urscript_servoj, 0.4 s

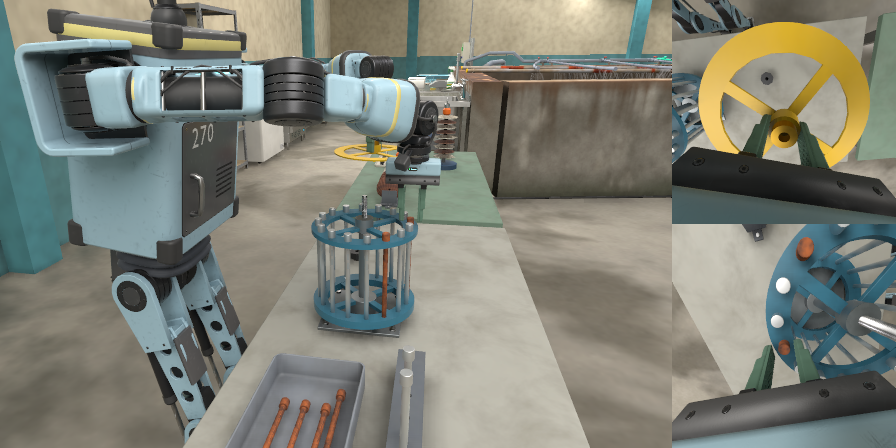R joints 100 -1 -107 60 101 -77 -32, 519 23 242, 0 0 -100, -100 -2 0, 28. L joints 94 68 -81 112 91 -96 25, 393 361 325, -1 0 -100, 33 95 0, 37. Torso joints 516. Base. Camera 559 -950 571, -20 92 -34, 98 20 -1
servoj([1.7497, -0.0111, -1.8597, 1.0433, 1.7610, -1.3442, -0.5642]) # right
rq_move(190) # right
servoj([1.6397, 1.1943, -1.4137, 1.9627, 1.5926, -1.6814, 0.4364]) # left
rq_move(170) # left
set_torso([0.516])
set_base([0.000, 0.000, 0.0000])

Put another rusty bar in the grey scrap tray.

servoj([1.7354, -0.0114, -1.8649, 1.0442, 1.7493, -1.3321, -0.5604]) # right
servoj([1.6414, 1.1941, -1.4125, 1.9628, 1.5947, -1.6841, 0.4367]) # left
rq_move(191) # left
set_base([0.000, 0.000, -0.0001])
